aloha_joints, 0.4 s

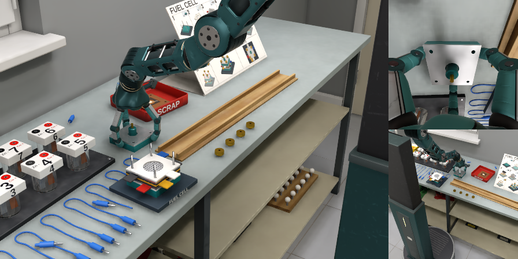R joints -3 30 40 -33 -39 -128, 576 -15 21, 0 0 -100, -87 49 0, 95, tips 0 -61 153, 49 28 152, -44 25 152. Torso joints 818. Base. Camera -341 933 744, 53 -70 -48, -80 -60 0
[-0.045, 0.525, 0.692, -0.572, -0.680, -2.235, 0.64, 0.000, -0.061, 0.153, 0.049, 0.028, 0.152, -0.044, 0.025, 0.152, 0.818, 0.000, 0.000, 0.000]

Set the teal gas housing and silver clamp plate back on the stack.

[-0.046, 0.485, 0.832, -0.515, -0.765, -2.312, 0.53, 0.000, -0.041, 0.152, 0.024, 0.013, 0.149, -0.024, 0.014, 0.148, 0.818, 0.000, 0.000, 0.000]
